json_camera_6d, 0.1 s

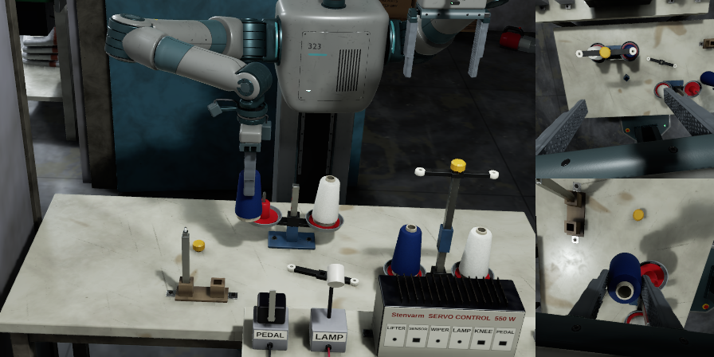R -43 12 1881, -4 87 49, 2 -49 87, 53. L 359 -225 1667, -4 86 51, -100 1 -10, 128. Base. Camera 1169, 4 -86 -50
{"right": {"position": [-0.043, 0.012, 1.881], "rotation": [-0.999, -0.039, -0.005, 0.015, -0.494, 0.869], "gripper": 0.053}, "left": {"position": [0.359, -0.225, 1.667], "rotation": [0.088, 0.507, -0.857, -0.995, 0.013, -0.095], "gripper": 0.128}, "base": [0.000, 0.000, 0.000]}

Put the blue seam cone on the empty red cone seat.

{"right": {"position": [-0.020, -0.046, 1.893], "rotation": [-0.999, -0.039, -0.005, 0.015, -0.498, 0.867], "gripper": 0.048}, "left": {"position": [0.359, -0.225, 1.667], "rotation": [0.088, 0.507, -0.858, -0.995, 0.012, -0.095], "gripper": 0.128}, "base": [0.000, 0.000, 0.000]}
